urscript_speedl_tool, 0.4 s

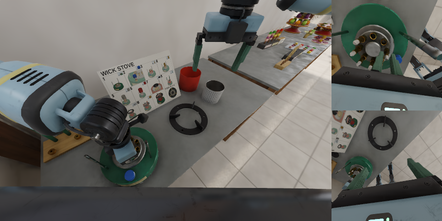R 149 171 315, 0 100 0, 100 0 -1, 110. L -128 401 136, -1 100 0, 53 0 -85, 20. Base. Camera 544, 0 77 64, 100 0 0

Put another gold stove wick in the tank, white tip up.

speedl(in_tool([0.000, 0.000, 0.000, 0.00, 0.00, 0.00]), a=5) # right
rq_move(0) # right
speedl(in_tool([-0.013, -0.054, -0.076, 0.00, 0.00, -0.03]), a=5) # left
rq_move(204) # left
set_base([0.000, 0.000, 0.000])
